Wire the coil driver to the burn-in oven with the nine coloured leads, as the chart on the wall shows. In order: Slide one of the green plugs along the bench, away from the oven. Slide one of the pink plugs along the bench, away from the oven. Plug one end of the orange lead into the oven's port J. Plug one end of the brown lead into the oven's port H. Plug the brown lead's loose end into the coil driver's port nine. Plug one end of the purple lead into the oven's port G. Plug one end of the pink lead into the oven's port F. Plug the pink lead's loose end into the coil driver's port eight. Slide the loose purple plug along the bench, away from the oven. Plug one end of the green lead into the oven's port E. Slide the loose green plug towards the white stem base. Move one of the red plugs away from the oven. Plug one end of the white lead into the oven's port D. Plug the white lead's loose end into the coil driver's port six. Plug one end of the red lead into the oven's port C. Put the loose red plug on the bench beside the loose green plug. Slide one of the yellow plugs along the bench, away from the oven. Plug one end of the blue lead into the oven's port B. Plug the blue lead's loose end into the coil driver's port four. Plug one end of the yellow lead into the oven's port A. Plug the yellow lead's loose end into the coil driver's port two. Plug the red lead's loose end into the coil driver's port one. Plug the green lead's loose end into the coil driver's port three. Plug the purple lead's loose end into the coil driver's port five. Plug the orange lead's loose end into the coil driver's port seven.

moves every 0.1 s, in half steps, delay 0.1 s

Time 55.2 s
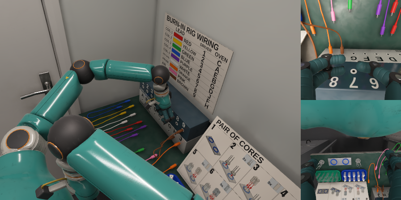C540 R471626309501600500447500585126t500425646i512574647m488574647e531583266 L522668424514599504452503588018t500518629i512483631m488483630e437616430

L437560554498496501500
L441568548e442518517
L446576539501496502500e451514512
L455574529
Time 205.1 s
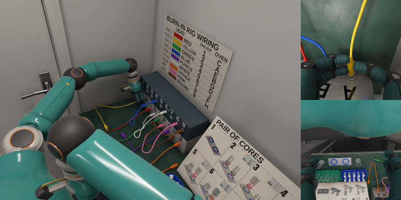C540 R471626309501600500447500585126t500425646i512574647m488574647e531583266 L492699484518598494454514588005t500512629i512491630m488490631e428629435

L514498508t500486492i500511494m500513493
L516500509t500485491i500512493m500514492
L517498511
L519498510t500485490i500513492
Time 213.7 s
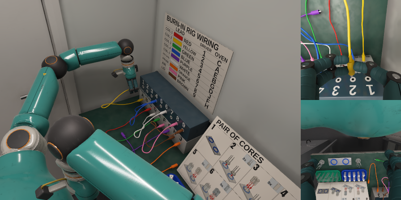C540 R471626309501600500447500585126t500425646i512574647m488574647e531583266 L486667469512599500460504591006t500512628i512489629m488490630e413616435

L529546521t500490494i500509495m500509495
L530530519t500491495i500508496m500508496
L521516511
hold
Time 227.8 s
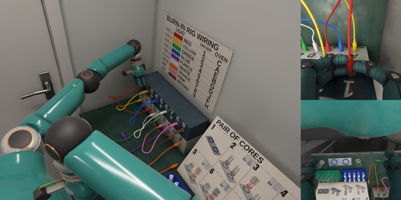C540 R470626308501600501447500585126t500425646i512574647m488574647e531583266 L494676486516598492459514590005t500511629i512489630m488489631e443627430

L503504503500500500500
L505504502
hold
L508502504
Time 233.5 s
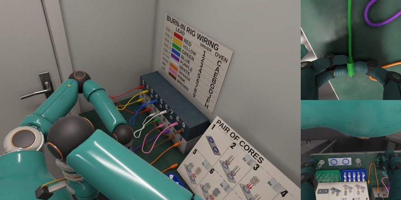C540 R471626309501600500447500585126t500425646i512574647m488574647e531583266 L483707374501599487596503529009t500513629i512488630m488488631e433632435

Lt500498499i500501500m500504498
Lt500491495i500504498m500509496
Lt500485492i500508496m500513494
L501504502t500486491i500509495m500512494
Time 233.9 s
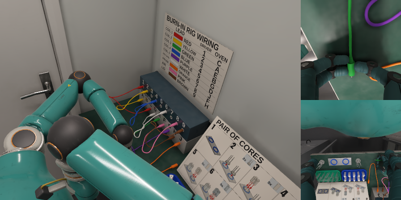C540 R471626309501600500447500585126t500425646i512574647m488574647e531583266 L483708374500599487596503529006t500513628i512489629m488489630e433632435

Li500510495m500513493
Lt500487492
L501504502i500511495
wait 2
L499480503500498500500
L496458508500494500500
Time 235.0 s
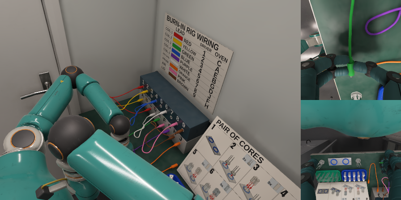C540 R471626309501600500447500585126t500425646i512574647m488574647e531583266 L480697379503599488590502543005t500512628i512490629m488490630e424626436

L476444562500450500500
L479446563500450500500
L486446565500450500500
L489448568500452500500
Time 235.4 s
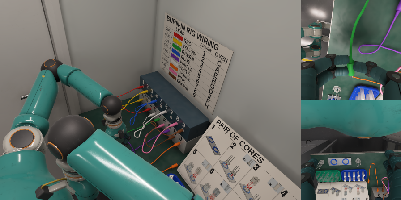C540 R471626309501600500447500585126t500425646i512574647m488574647e531583266 L475685392508599490569502573005t500512628i512490629m488490630e406620436

L494450570500452500500
L499454573500454500500
L505458575502456499500
L510464577502456499500t500486491i500510495m500514493
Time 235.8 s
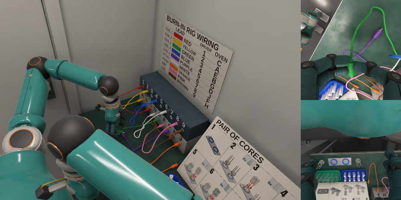C540 R471626309501600500447500585126t500425646i512574647m488574647e531583266 L474674408511599493538502592004t500512629i512491629m488490630e396618434

L515468580500456500500
L519472580500458500500e513492500
L524478581503460501500
L528484579503462501500
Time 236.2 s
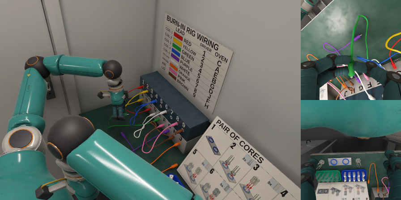C540 R471626309501600500447500585126t500425646i512574647m488574647e531583266 L477667425513599497506502600004t500512629i512491629m488490630e395617434

L529490579502464499500t500485490i500511494
L532492580502466499500
L534498579502468499500
L538504578502470499500
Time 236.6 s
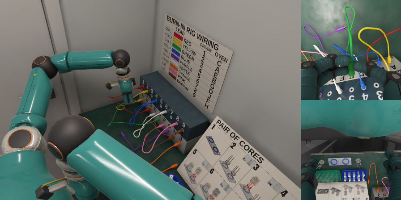C540 R471626309501600500447500585126t500425646i512574647m488574647e531583266 L484664443512599502478501598004t500512629i512491629m488490630e403617435

L537512571502474499500
L536522561502478499500e548508501
L533540543e539508501
L531552527502496499500
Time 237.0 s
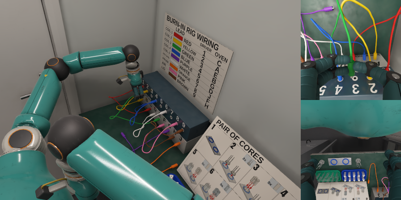C540 R471626309501600500447500585126t500425646i512574647m488574647e531583266 L491666457512599504461501592004t500512629i512491630m488490631e414619435

L531546520
L530530519
L519512512
hold
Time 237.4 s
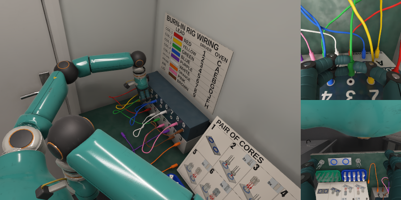C540 R471626309501600500447500585126t500425646i512574647m488574647e531583266 L498676464511599505457501590004t500512629i512491630m488490631e421622436

hold
L499500498
hold
hold
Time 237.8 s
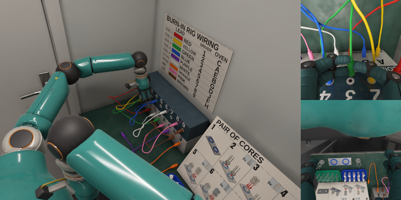C540 R471626309501600500447500585126t500425646i512574647m488574647e531583266 L499676464512599505457500590004t500512629i512491630m488490631e422622435

L505500502499498503500
L510500503498498505500
L511502502498498507500
L511502502498496507500
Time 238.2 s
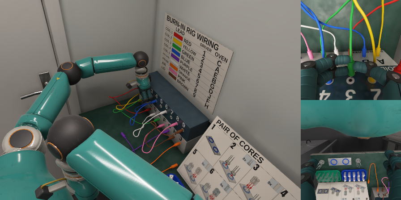C540 R471626309501600500447500585126t500425646i512574647m488574647e531583266 L500676465510599504457500590004t500512629i512491630m488490631e425623435

L511502502498498505500
L511502502499500503500
L512502504501500502500
L511502507
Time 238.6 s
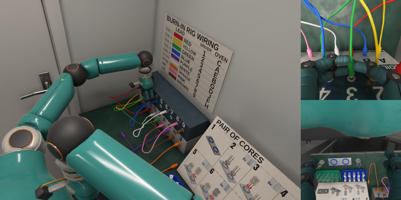C540 R471626309501600500447500585126t500425646i512574647m488574647e531583266 L502676465506600503455500589004t500512629i512491630m488490631e430623434

L513502506
L514502508500500500500
L516502509
L519502510
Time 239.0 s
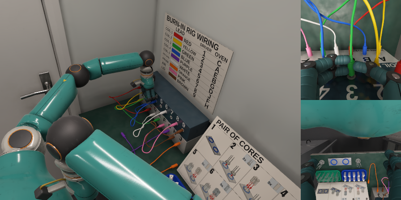C540 R470626309501600500447500585126t500425646i512574647m488574647e531583266 L503676466505600503455500589004t500512629i512491630m488490631e433623433

L521502511
L519502510
L519502510
hold
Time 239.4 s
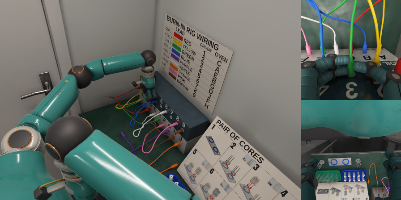C540 R470626308501600501447500585126t500425646i512574647m488574647e531583266 L504676467504600503455500589004t500512629i512491630m488490631e435624432

L515504507
L511504507
L508504504
L504504500
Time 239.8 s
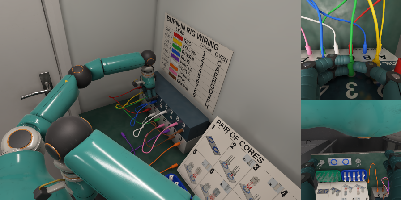C540 R470626308501600501447500585126t500425646i512574647m488574647e531583266 L504676467505600503455500589004t500512629i512491630m488490631e435624433

L504504500
hold
L504502500
hold
L501502502
hold
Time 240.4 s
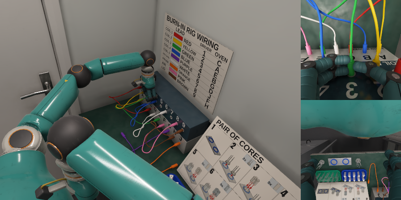C540 R471626309501600500447500585126t500425646i512574647m488574647e531583266 L504676467505600503455500589004t500512629i512491630m488490631e434624433

hold
hold
L500500500
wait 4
Lt500486490i500510494
Lt500492494i500504497m500507495
Lt500501499i500497500m500498499
Lt500505501i500494501m500495500
Lt500505501i500494501m500494500
Lt500505501i500495501
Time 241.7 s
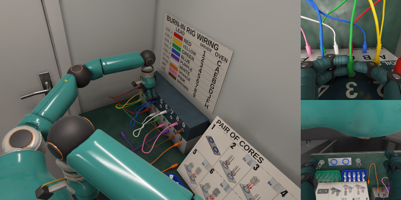C540 R471626309501600500447500585126t500425646i512574647m488574647e531583266 L504676467505600503455500589009t500513629i512487630m488488630e434624433

Lt500505501i500498501m500494501
hold
L500496500t500504501
L499476498
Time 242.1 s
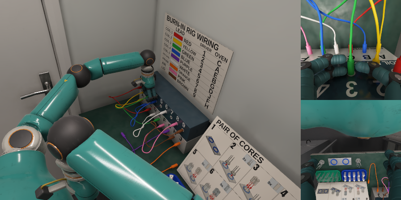C540 R471626309501600500447500585126t500425646i512574647m488574647e531583266 L504676466505600503455499589014t500516629i512484631m488486630e434623433

L493452494
L484428485500496500500t500499500m500501500
L466432472500488500500t500498500m500502500
L444460453499476498500
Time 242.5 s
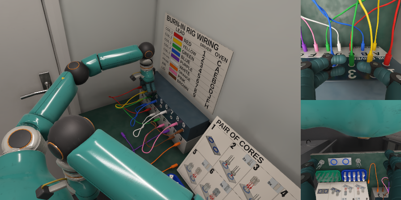C540 R471626309501600500447500585126t500425646i512574647m488574647e531583266 L502664464505600504453499588018t500519630i512484631m488483631e432620433

L427490437499466498500e402484513
L424504433499462498500t500499500e400488507
L425510430497460499500e409494502
L425514430497456499500
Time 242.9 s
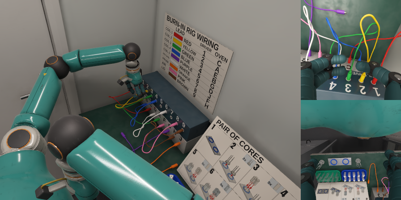C540 R471626309501600500447500585126t500425646i512574647m488574647e531583266 L487661451506600506432500574016t500517630i512484631m488484631e413616435

L425520432497454499500
L426526434499450498500
L432532433499444498500
L440538437499442496500
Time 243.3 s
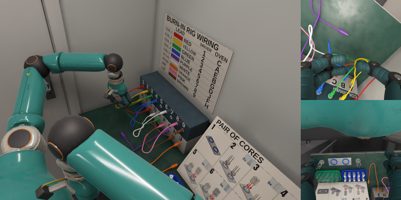C540 R471626309501600500447500585126t500425646i512574647m488574647e531583266 L470666436505600509410500544015t500517630i512484631m488484631e395616433

L452546445499440496500
L464552454499440498500
L479558461499440498500
L495564470499440498500
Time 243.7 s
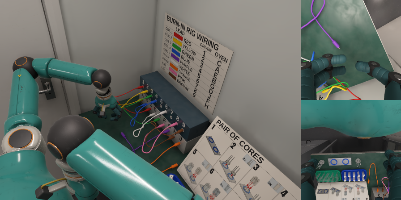C540 R471626309501600500447500585126t500425646i512574647m488574647e531583266 L460676425502599511400502501015t500517630i512484631m488484631e385617431

L511572479500440500500
L527578488500440500500
L542574499501446497500e566516518
L554562512502460499500
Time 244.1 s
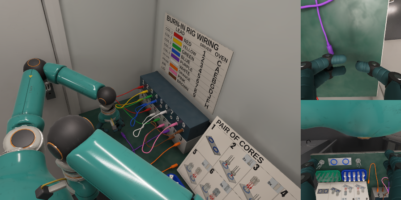C540 R471626309501600500447500585126t500425646i512574647m488574647e531583266 L464692421497599512410502457015t500517630i512484631m488484631e393620434

L558544523502476499500
L553530527
L538516522499498498500
L517506511
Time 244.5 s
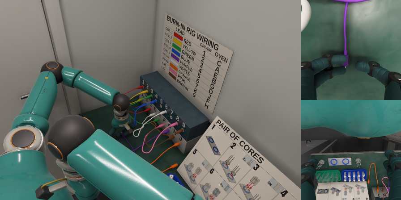C540 R471626309501600500447500585126t500425646i512574647m488574647e531583266 L475701425495599512417503444015t500517630i512484631m488484631e407624437

hold
L500500500502500499500
hold
L500500500
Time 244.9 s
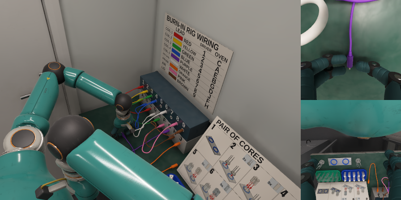C540 R471626309501600500447500585126t500425646i512574647m488574647e531583266 L476702426496599512417504444015t500517630i512484631m488484631e409624437

L501504502t500501500i500499500m500499500
L502516506500498500500
L502528506
L501530504
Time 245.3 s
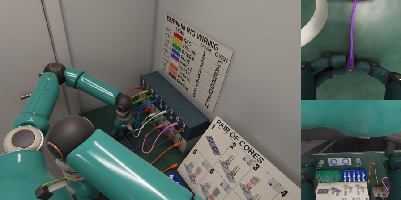C540 R471626309501600500447500585126t500425646i512574647m488574647e531583266 L477703427496599513418504443016t500517630i512484631m488484631e409625437

L501522502
L500510500499500498500
Li500499500
hold
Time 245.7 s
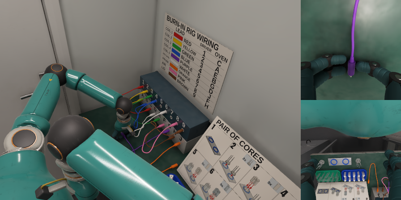C540 R471626309501600500447500585126t500425646i512574647m488574647e531583266 L477707427496599512418504443016t500517629i512484630m488483631e410627437

hold
Lt500496501i500504501m500505500
hold
L500506500i500504501m500505500
Lt500496500i500505500m500505500
Lt500502500i500505500m500500499
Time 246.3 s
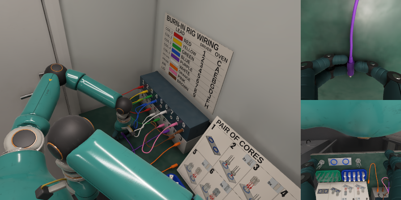C540 R471626309501600500447500585126t500425646i512574647m488574647e531583266 L477707427497599512418504443010t500514629i512487630m488487631e410627437

Li500505500
Lt500496497i500503498m500505497
Lt500489494i500507496m500510495
Lt500484491i500510494m500514493
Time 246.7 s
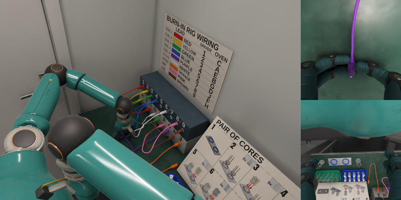C540 R471626309501600500447500585126t500425646i512574647m488574647e531583266 L477708427497599512418504443008t500515629i512491630m488488630e410627437

hold
L497506499
hold
Li500511495
hold
L498508501
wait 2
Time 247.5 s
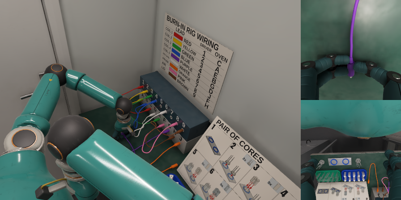C540 R471626309501600500447500585126t500425646i512574647m488574647e531583266 L477708427497599512418504443005t500512628i512491629m488489630e410627437

hold
L497482499
L492462495
L475456484
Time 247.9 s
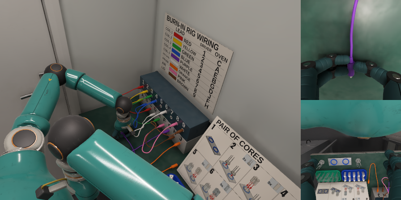C540 R471626309501600500447500585126t500425646i512574647m488574647e531583266 L477705427496599512418504443005t500512628i512491630m488490630e409626437

L455458470
L452450469500508500500
L460438474499518503500
L476426481499524503500
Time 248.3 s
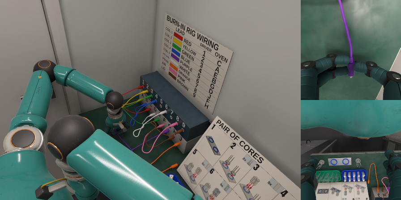C540 R471626309501600500447500585126t500425646i512574647m488574647e531583266 L468694421497599512416504447005t500512628i512491630m488490630e401622436

L488420490499530503500
L499418498499536503500
L510418503499544503500
L522426509499550503500
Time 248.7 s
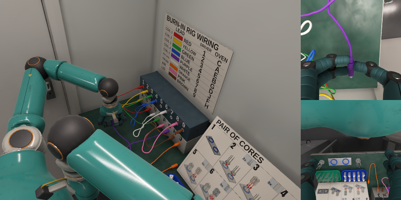C540 R471626309501600500447500585126t500425646i512574647m488574647e531583266 L466677420499599512405503469005t500512628i512491630m488490630e395618434

L536440516499556503500
L548460525501560502500e532486501
L556476530501560502500e539490502
L562490534501560502500
